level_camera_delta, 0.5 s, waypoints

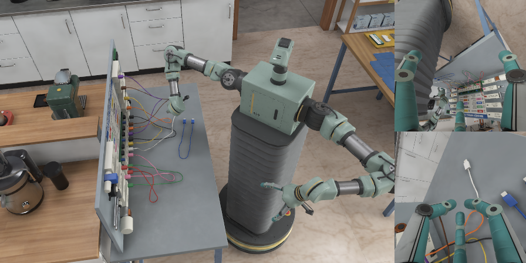R -195 1376 1449, -17 66 73, 12 75 -65, 19, tips 0 -17 146, 15 8 147, -15 9 146. L 286 1205 694, -41 85 34, -22 27 -94, 142, tips 0 82 147, 71 -41 147, -71 -41 147. Base. Camera 1491, -3 74 67, 100 4 0

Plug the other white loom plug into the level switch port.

R531563623493563498499t500500499i500500499m500500500 L500500500 B500500500
